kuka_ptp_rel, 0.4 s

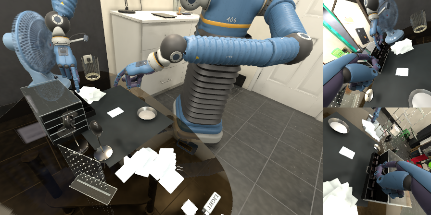R joints -9 119 -33 97 -6 22 96, 518 -793 697, -9 -10 -99, 89 43 -12, 0, tips 35 90 107, 29 118 142, 6 31 68, -9 29 62. L joints 83 -11 -87 69 90 -46 -11, 616 -495 735, -14 -17 -98, -6 99 -16, 0, tips 35 -90 107, 30 -118 142, 6 -31 68, -9 -29 62. Torso joints 234. Camera 1148 -403 1066, -79 4 -61, -2 100 9

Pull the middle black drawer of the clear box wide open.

R: PTP_REL {A1 -3.86, A2 1.16, A3 0.49, A4 1.04, A5 4.46, A6 -4.35, A7 6.94}
